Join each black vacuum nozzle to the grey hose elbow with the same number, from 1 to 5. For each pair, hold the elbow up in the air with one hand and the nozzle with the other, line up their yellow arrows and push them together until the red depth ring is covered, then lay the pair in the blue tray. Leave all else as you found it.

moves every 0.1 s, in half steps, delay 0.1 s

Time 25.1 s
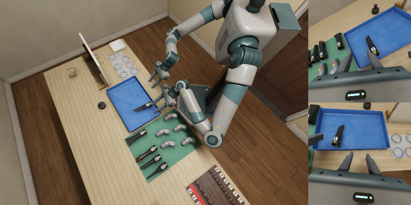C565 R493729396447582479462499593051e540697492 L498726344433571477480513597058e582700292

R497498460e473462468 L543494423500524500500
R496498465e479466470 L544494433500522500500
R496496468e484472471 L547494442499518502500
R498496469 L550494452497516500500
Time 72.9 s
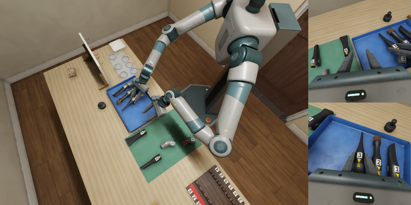C565 R458746371455576453428501570036e530680476 L482723327440577478465499594051e578676277

L486528411499474494500
L491532447500484497500
R503496502 L495530476
L497522490
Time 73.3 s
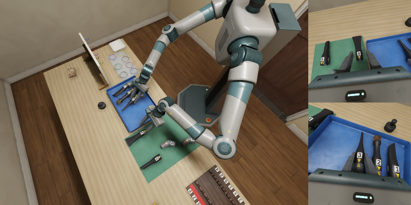C565 R458746371455576453428501570036e530680476 L479727310447579470450500586051e580673276

hold
hold
hold
L503498502
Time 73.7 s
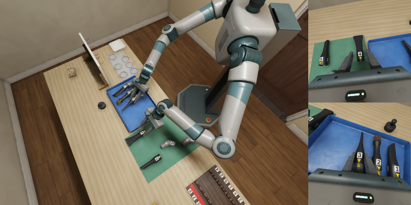C565 R458746371455576453428501570036e530680476 L479730308447579469449500586051e580674276

hold
R502496501500500500511 L502504501
L495532496
L489564492
L487580493
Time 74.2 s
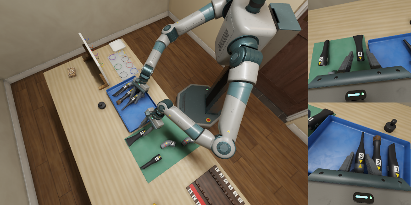C565 R458745371456576453428501570047e530680476 L478732308447579469449500586051e580675277

R503494502 L489576495
R505472504 L495552496
R509442509 L500530500
R514410515500502500500e478456531 L502512501
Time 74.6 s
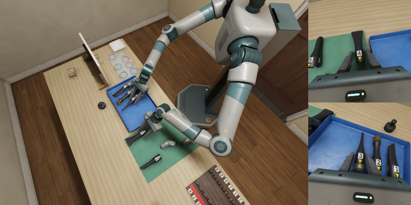C565 R458745371456576453428501570047e530680476 L476744307447579469449500586051e581681279

R526394526500504500500 L503504502500500500460
R549414552501514496500 L502500501500500500460
R573448577500522493504 L502496501500500500460
R592480601501530491500 L502496501500500500490
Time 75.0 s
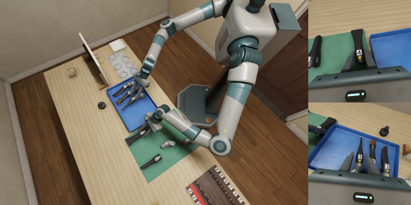C565 R461730375455576454430501571047e526673484 L476746307447579469449500586035e581682280

R601496613500534490500 L502490501500500500490
R606502616501536488500 L502464501500500500490
R608504617501536488500e525532585 L504432505
R604506612503534490500 L505414524500502500500
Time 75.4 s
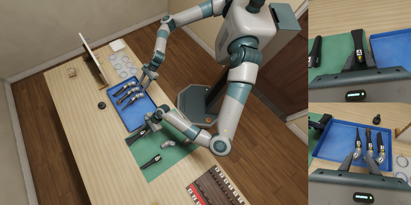C565 R476728391451579462443505582051e529678499 L476745307448579469449500586035e581681279

R597508605503532490500 L511414550500504500500e480494503
R576508582501524491500 L517440589500506500500
R552506558502516494500 L522468620500510500500
R529504531 L526490642500512500500
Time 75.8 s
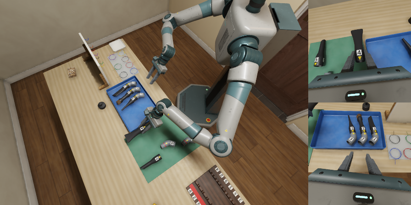C565 R491729407450581471459507591051e533682511 L477732313447579470450500587035e578679279

R514502515501504498500 L527498650500512500500
L527502653500512500500
L527502653500512500500e446582589
L527508648500512500500
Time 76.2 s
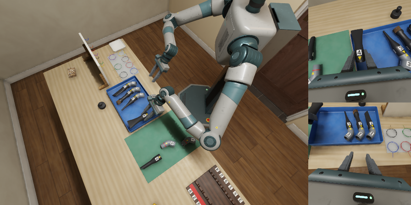C565 R494730411450582473462507592051e534684513 L482732339445579474456500590035e569693292

L526520635500512500500
L518546597
L512572555
R503498500 L506572522
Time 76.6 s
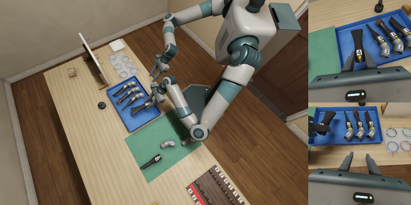C565 R494730411450582473462507592051e534684513 L485736358444579477462500592035e565703303

L504554508
hold
L502510504
L503502502
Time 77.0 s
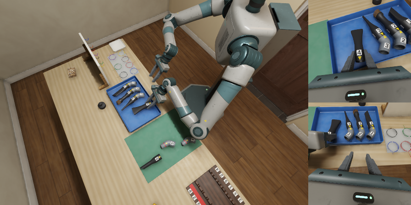C565 R494730411450582473462507592051e534684513 L485745360444579477462500593035e567705304

hold
hold
hold
L502498501499500502517
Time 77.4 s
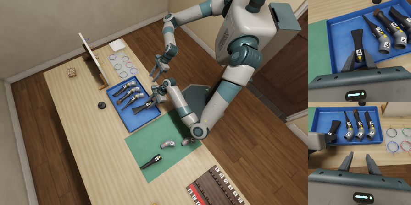C565 R494730411450582473462507592051e534684513 L485745360444579477462500593035e567705304

hold
hold
hold
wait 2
R502498497 L503482502
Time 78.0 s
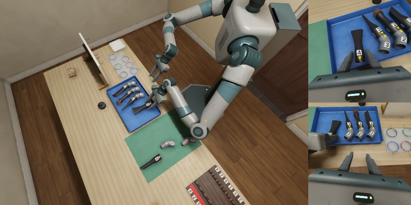C565 R494730411450582473462507592051e534684513 L485745360443579477462500593052e567705304

R501498488 L505456504
R499498474 L510424500500502500500
R497498460 L518398496e475474490
R495498449 L535400476500508500500
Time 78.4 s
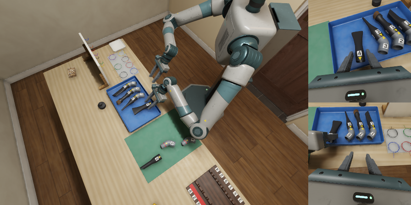C565 R494730409450582473462507592051e534684511 L486740360443579477462500593052e565704304

R496496440 L558426448499514502500
R495496439 L569458414499520504506
R496496438 L570480393498524506500
R496496440 L562488384498524506500
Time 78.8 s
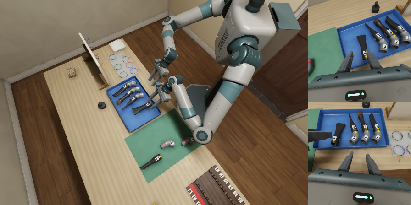C565 R493730400450582473462507592051e532684502 L493728353441578481468499595052e570695293

R495496445 L555492389498524506500
R494498451e493492448 L551494396499520504500
R494496454 L552494407500518503500
R496496455 L557492415500518503500
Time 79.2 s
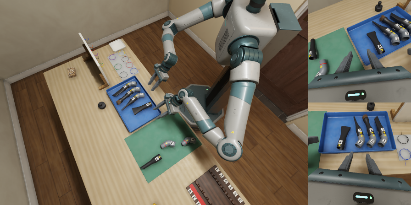C565 R492730391450582474462507592051e531684493 L502727335436576488480499598058e588666271

R497496456 L563494423500518503500e500254480
R496496450 L581494423500518503500e493268503
R494498446 L600496419500520503500e502298518
R496498440 L620496419499520502500e519334521
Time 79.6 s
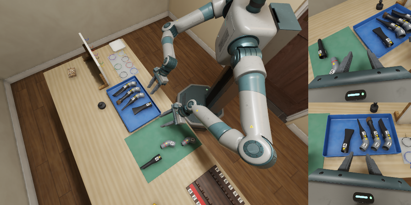C565 R491730383450582474462507592051e531683486 L511726322433574494490499599058e590628265

R496496438 L634496427499520502500e535372520
R496496438 L644496441500522503500e539406518
R494496436 L648496456499522504500e534432515
R495496439 L649496465499524504500e529448511
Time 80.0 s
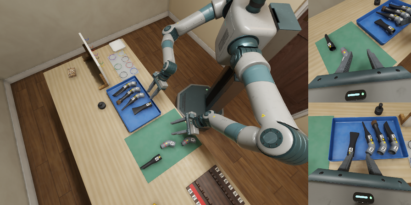C565 R490730374450582474462507592051e531682476 L530726309431573501501499600058e594604269

R494498444 L645494467499524504500
R496498455 L636494452499526504500
R497498466 L621498439501526506500
R500498480 L593508444500522503500
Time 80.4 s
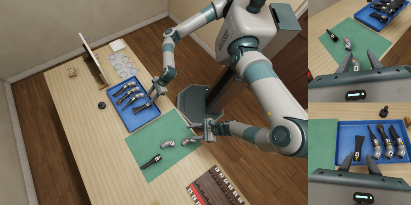C565 R488730364450582474462507592051e532680466 L553725303430571510513500599058e599597270

R501498491 L561520460500514503500
L528528481
L509528494
L500520500500502500500
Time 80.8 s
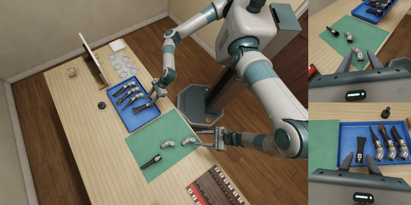C565 R488730361450582474462507592051e532680464 L565728295430569517523500597058e600598270

hold
hold
hold
hold
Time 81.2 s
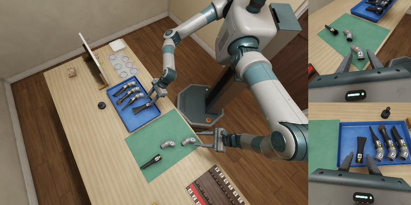C565 R488730361450582473462507592051e532680464 L564730294430569517524500597058e600601269

hold
R494536498501498496500 L493530507500500503500
R487570493502498494500 L486562509501500506500
R485590494503498492500 L480580510501500508500
R490580493 L484576505
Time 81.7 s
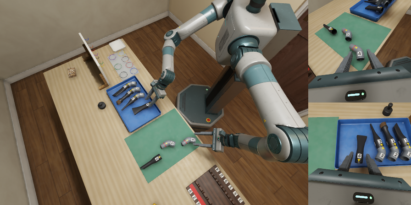C565 R487736361452583474462507592051e533681463 L563736295429568518524500597058e600605267

R495554496 L492552504
R499530502 L498530503
R500514503 L502512504
R500504503499500502460 L502506504500500500460
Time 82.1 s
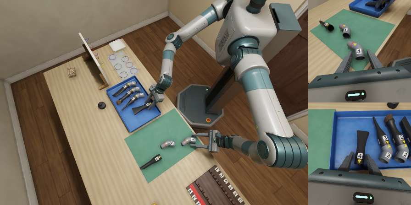C565 R486745360453584474461507592051e536685461 L561745296428567518524500597058e600617265

R502502501499500502460 L502502501500500500460
R502498501500500500460 L502498501500500500460
R503498502500500500490
R503496502500500500490 L502494501
R503486502500500500490 L502478501
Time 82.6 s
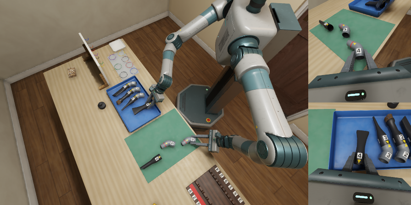C565 R486746360453584474461507592036e536685461 L561745296427567518524500597036e599618265

R502474501 L500454503
R502454501 L495426511
R502438501 L486410527500498500500
R498430503 L466420554500496500500
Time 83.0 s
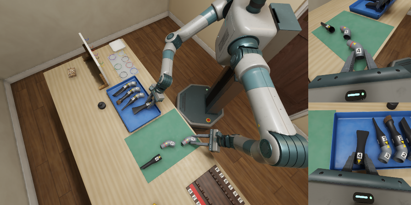C565 R486743360453584474461507592036e535684461 L561740296428567518524500597036e600613266

R492432504500498500500 L443440579500494500500
R476446510500496500500 L417464591502492501500
R459462512499494502500 L398476587502490501500
R443476518499492502500 L382484575502490501500
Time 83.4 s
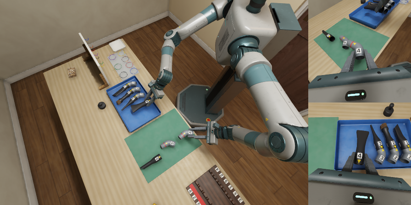C565 R484733361453584474461507592036e533679462 L553729306427567515520500598036e600604268

R434484519499492502500 L371484562502490501500
R432490522500490503500 L365484560502492501500
R430490521500490503500 L367484564502492501500
R430490521499488504500 L372486575502492501500
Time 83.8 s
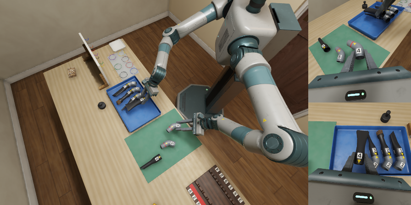C565 R474730363454584472457507590036e530675464 L533727316427567511515500599036e598611266

R430488521498484503500 L377486581500492500500
R433486521499480504500 L388488594500492500500
R436484520499478504500 L400488608500492500500
R447484516499476504500 L412490619502492501500
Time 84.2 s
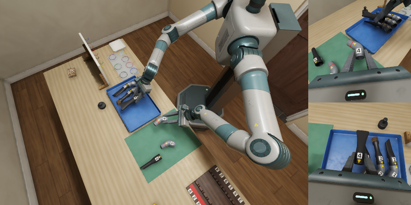C565 R463729366455583468449506586036e528672466 L512726328426567508511500599036e593627265

R456484513499474504500 L419490626502494501500
R469482509499474504500 L428490633500494500500
R480482508499474504500 L438488637500494500500
R496484502499474504500 L454488645500492500500
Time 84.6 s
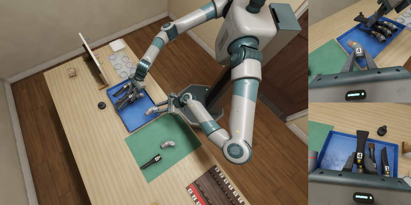C565 R455727368459583462438505578036e527669467 L498725347426567505506499600036e585661270

R511484498499476504500 L469486648500492500500
R531486491499478504500 L484486651500492500500
R548486488500480503500 L497484648500490500500
R563488484499482502500 L507484633502490501500
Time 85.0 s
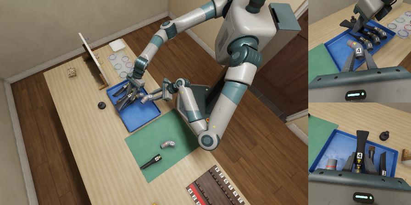C565 R455725368462582456428503569036e526668470 L491723370426567502502499600036e569689289

R569490483499486502500 L512486613502490501500
R560492489500488500500 L507490569
R547494497500492500500 L499494532500496500500
R531496505 L493496503
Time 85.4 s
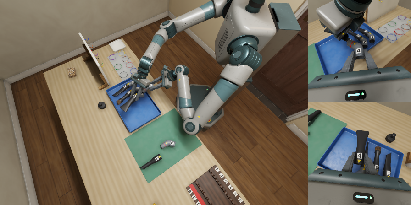C565 R464723365465581453422503563036e526669473 L492721389426567499497498600036e556704311

R523496509 L490498493
R517496515
R514496515
R512496514
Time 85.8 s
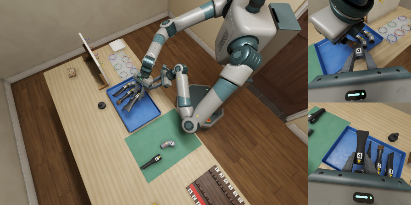C565 R468723366466581452421503561036e526670476 L490721388426567498496498600036e555704312

R510496510
hold
hold
hold
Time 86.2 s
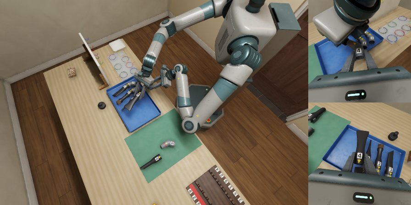C565 R470723368466581452421503561036e526671478 L490721388426567498496498600036e555704311

R504500505501500498500 L503498500499500502500
R504500508 L501498496498500503500
R505500511 L500498493
R508498513 L497498490
R511496515 L493498490
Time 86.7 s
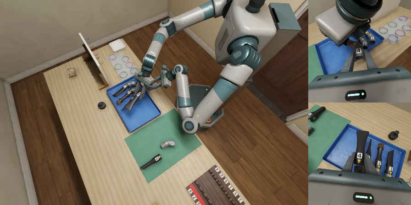C565 R470723368467582453421503561036e526671478 L490721388425566498496499600036e556703311

R514496518 L489498487
R514496518 L489498485
R517496517 L489498485
R517496517 L488500482
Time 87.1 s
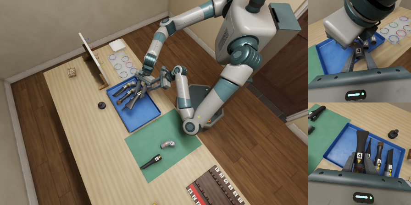C565 R471723371467582453421503561036e526671481 L489721386425566499497499600036e557702309

R516496519501500498500 L487500483499496502500
R516496519 L486500482
R516496519 L484500478
R518496520 L482500477
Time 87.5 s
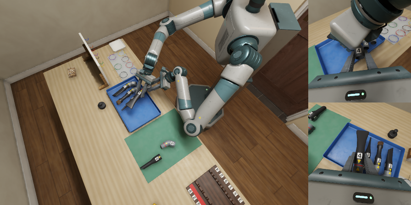C565 R472723372466581452421503561036e526672483 L489721385425566500499498600036e557701307

R519496518 L482500474
R515496516
hold
R510498510 L489500487
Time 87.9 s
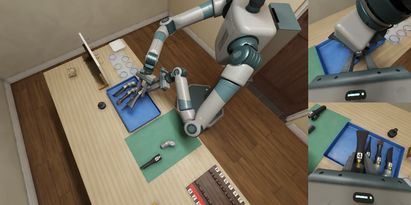C565 R473723372466581452421503562036e526672484 L488722384425566500498498600036e558700306

R505498506 L493498493
R503498502 L495498496
R500496500 L498496499
R500496500501500498500 L500496500
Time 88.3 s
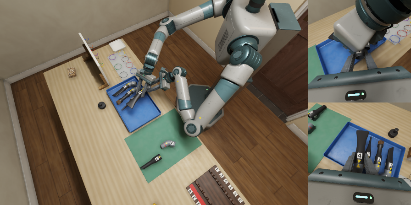C565 R473723372467582452421503561036e526672484 L488722384425567499497498600036e557701306

hold
hold
hold
L503498502499500502518
hold
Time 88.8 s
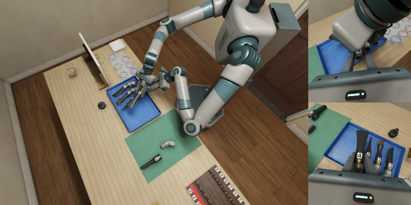C565 R473723372467582453421504561036e526672483 L487722384425566498496499600036e557701307

hold
hold
Le492490497
Le478470486
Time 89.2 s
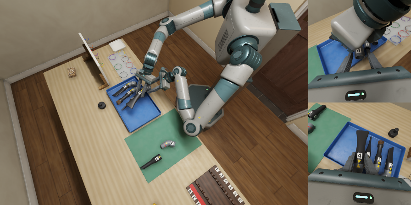C565 R473723372467582453421504561036e526671483 L487722384425566498496499600054e557701307

Le465448480
Le458436477
Le455432477
Le455430480
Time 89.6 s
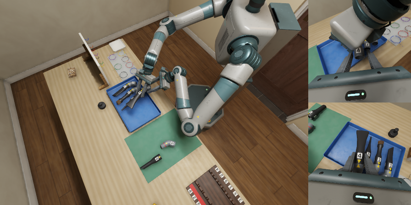C565 R472723372467582453421504561036e526671483 L487722384425566498496499600054e553695305

Le455430484
Le455430487
Le457430491
Le459430492
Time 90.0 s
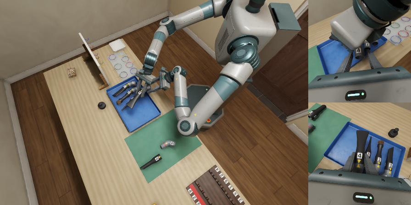C565 R473723372467582453421504561036e526671483 L487722384424565497496499600054e546685302

Le461432496
Le461432499
Le462434502
Le461432506
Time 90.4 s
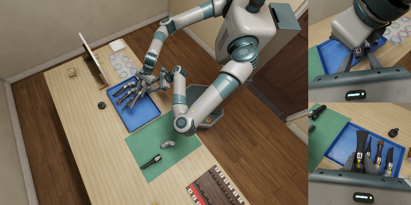C565 R473723372467582453421504561036e526671483 L487722384424566498496499600054e539674302

Le461432509
Le461430513
Le462428512
Le462428519
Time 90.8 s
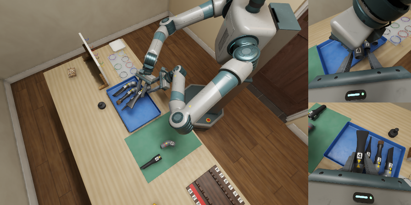C565 R473723372467582453421504561036e526671483 L487722384424565498496499600054e533664303

Le463428520
Le464428523
Le464430529
L506496499500498497500e467432533
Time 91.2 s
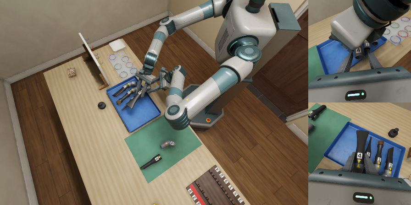C565 R473723372467582453421504561036e526671483 L487722384424566498496499600054e527653306

L518494498495492494500e462444542
L534488497490486490500
R499496502 L551486495484482481500
R496498502 L561484490481480472500
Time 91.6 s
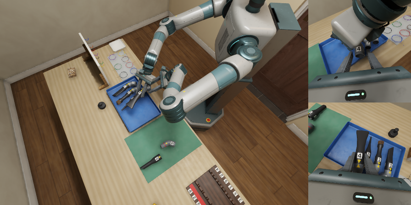C565 R472723372467582453421504561036e526671483 L490721384427568493492502600054e521643312

R490498500 L559486476484484464500
R486496499 L550490458492490460497
R482498497 L531496433504498461500
R483500493499502502500 L511498414512504467500
